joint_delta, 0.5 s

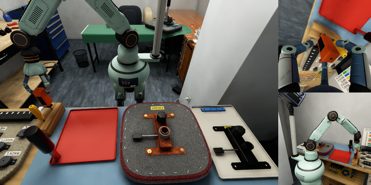R joints 59 30 100 27 41 -76, 330 -439 208, 27 -1 -96, 96 -2 27, 69, tips 0 -42 146, 37 21 146, -37 21 147. Torso joints 312. Base. Camera 864 54 679, -73 3 -68, 2 100 1

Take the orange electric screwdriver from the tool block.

R482556501533441474501t500500500i500500500m500500500 B500500500
